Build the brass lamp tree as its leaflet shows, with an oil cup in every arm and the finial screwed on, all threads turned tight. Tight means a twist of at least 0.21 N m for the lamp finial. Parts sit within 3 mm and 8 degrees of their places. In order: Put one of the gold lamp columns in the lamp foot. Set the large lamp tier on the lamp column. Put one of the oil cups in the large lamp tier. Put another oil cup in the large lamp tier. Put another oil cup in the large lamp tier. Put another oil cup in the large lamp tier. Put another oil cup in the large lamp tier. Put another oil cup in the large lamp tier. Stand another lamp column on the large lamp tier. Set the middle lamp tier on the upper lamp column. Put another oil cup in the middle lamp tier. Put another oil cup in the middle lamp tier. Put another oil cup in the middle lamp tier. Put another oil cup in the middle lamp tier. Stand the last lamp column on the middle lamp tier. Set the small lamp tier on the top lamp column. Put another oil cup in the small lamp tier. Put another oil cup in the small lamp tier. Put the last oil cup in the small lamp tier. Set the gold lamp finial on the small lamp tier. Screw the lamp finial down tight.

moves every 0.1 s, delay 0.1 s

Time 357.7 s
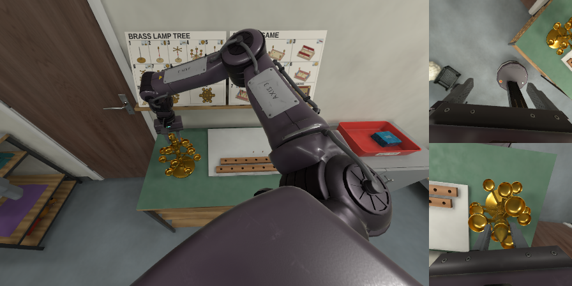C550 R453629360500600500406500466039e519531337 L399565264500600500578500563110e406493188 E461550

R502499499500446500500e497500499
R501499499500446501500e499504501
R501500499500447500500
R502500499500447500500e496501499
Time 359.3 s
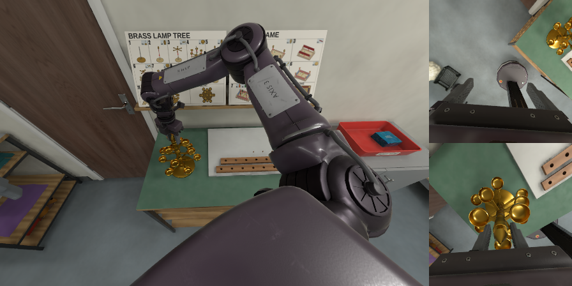C550 R453629360500600500588500453038e519528336 L399564264500600500578500563110e406493188 E461550

hold
hold
hold
R502500499500506499500
R502500499500525499500
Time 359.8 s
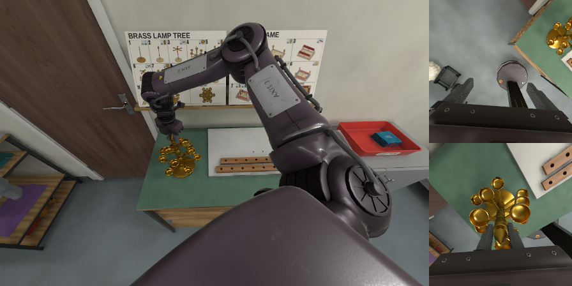C550 R453628360499600500588500453029e519528336 L399564264500600500578500563110e406493188 E461550

R501500499500544500500
R501500499500552500500
R501500499500554500500
R501500499500554500500
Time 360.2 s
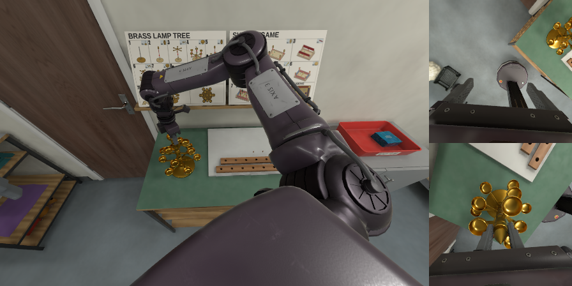C550 R453629360500600500549500413029e520532337 L399564264500600500578500563110e406493188 E461550

R501500499500553500500
R501500500500553500500e498508501
R501500500500554500500e498504500
R501500500500554500500e496501499
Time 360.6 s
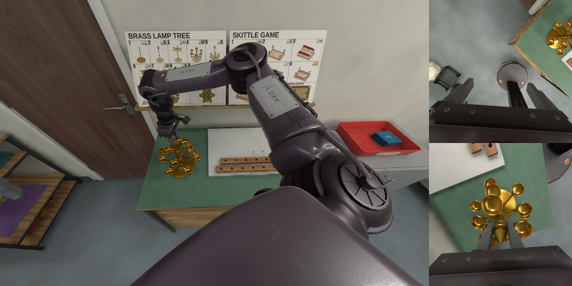C550 R453629360500600500470500405029e521537339 L399564264500600500578500563110e406493188 E461550

R501500500500553500500e497501499
R501500500500553501500e496500499
R501500501500554501500
R501500501500554501500e496500499
